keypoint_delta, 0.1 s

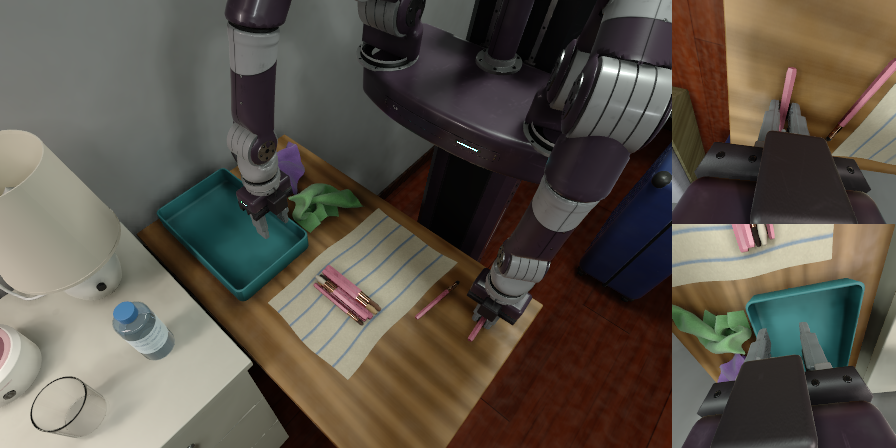R -145 668 503, 0 100 0, -68 0 -74, 43. L 288 777 340, 0 100 0, -76 0 65, 16. Base. Camera 790, -2 80 60, 100 2 0

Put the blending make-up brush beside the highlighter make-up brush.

R500500500500500500500500500 L500501500503499498497499504 B500500500
